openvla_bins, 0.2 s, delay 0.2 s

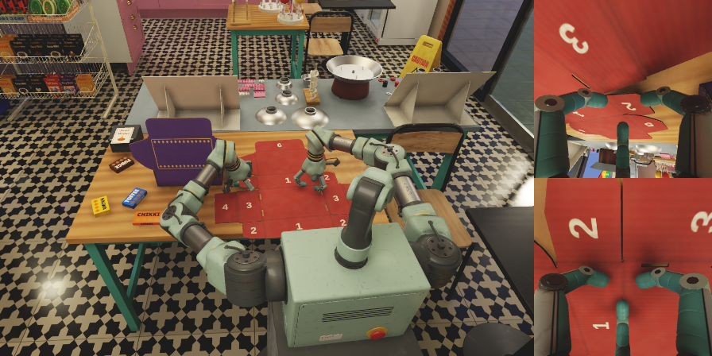R 179 32 1432, -1 73 68, -39 62 -68, 41, tips 0 -29 131, 24 14 130, -25 14 130. L -81 21 1393, 27 46 85, -95 24 18, 48, tips 0 34 134, 27 -16 132, -27 -16 132. Base. Camera 985, 1 -74 -67

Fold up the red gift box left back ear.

128 128 128 128 128 128 81 128 128 128 128 128 128 128 128 128 144 118 122 116 122 131 79 128 128 128 128 128 128 128 128 128 128 128 128
